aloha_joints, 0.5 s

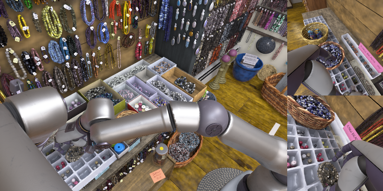R joints -45 67 57 -28 35 16, 591 246 65, 4 -3 -100, 74 67 1, 40, tips 16 8 137, 26 93 139, 5 36 98, -11 31 88. L joints 3 15 74 144 -64 -83, 559 339 255, 42 -36 -83, -12 -93 34, 106, tips 17 12 136, 28 -115 137, 5 -116 138, -18 -116 134. Camera 186 335 725, 47 -51 -72, -70 -71 5
[0.055, 0.269, 1.291, 2.509, -1.123, -1.452, 1.00, 0.017, 0.012, 0.136, 0.028, -0.115, 0.137, 0.005, -0.116, 0.138, -0.018, -0.116, 0.134, -0.779, 1.163, 0.990, -0.492, 0.613, 0.284, 0.38, 0.016, 0.008, 0.137, 0.026, 0.093, 0.139, 0.005, 0.036, 0.098, -0.011, 0.031, 0.088]

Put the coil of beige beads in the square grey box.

[0.055, 0.269, 1.291, 2.510, -1.123, -1.452, 1.00, 0.017, 0.012, 0.136, 0.028, -0.115, 0.137, 0.005, -0.116, 0.138, -0.018, -0.116, 0.134, -0.777, 1.169, 0.983, -0.484, 0.616, 0.262, 0.37, 0.016, 0.011, 0.137, 0.027, 0.092, 0.139, 0.005, 0.036, 0.098, -0.011, 0.031, 0.088]
